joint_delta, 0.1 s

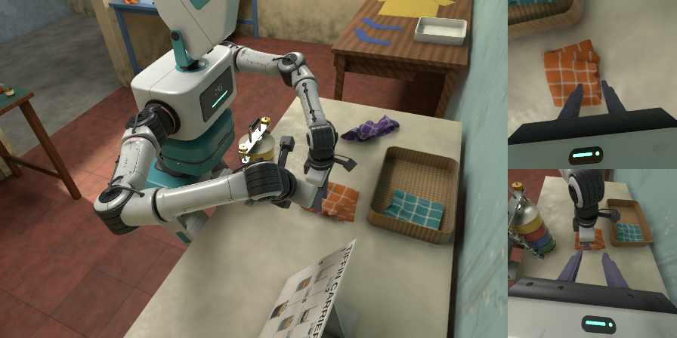R joints 101 65 -86 88 -50 77 -54, 506 -237 229, 14 69 -71, 98 -20 0, 49. L joints 99 -15 -109 50 107 -82 60, 510 -88 42, 4 7 -100, -4 -100 -7, 45. Torso joints 285. Base. Camera 661 -837 855, -33 67 -66, 92 39 -6

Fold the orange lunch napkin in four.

L488499496499493509505500 B500500500
